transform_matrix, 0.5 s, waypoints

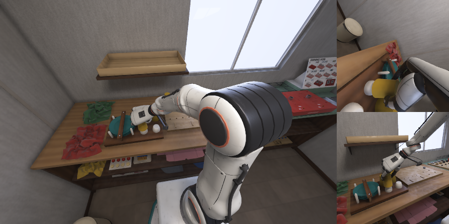R 548 261 991, 54 11 -84, -18 98 2, 34, tips 21 27 177, 21 101 178, 9 64 89, -14 62 79, -31 59 72. Base. Head -8 45. Camera 22 146 1590, 70 -10 -70, -14 -99 0
matrix: -0.824 -0.181 0.537 0.548 -0.141 0.983 0.114 0.261 -0.549 0.018 -0.836 0.991; gripper: 0.034; thumb: 0.021 0.027 0.177; index: 0.021 0.101 0.178; middle: 0.009 0.064 0.089; ring: -0.014 0.062 0.079; little: -0.031 0.059 0.072
base: 0.000 0.000 0.000
head: -0.141 0.780

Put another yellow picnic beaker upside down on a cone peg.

matrix: -0.828 -0.189 0.528 0.549 -0.144 0.982 0.125 0.260 -0.542 0.028 -0.840 0.975; gripper: 0.019; thumb: 0.022 0.041 0.175; index: 0.022 0.088 0.176
